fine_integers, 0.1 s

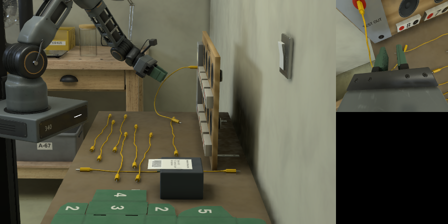R 359 439 169, 84 16 -52, 18 -98 -1, 23. Base. Camera 1283 -1488 568, -41 88 -25, 91 42 1
35939,43938,16934,-26440,-2326,-14912,2304,0,0,0

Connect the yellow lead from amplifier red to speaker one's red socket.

35766,41404,11439,-27142,-807,-15290,2304,-1,0,3
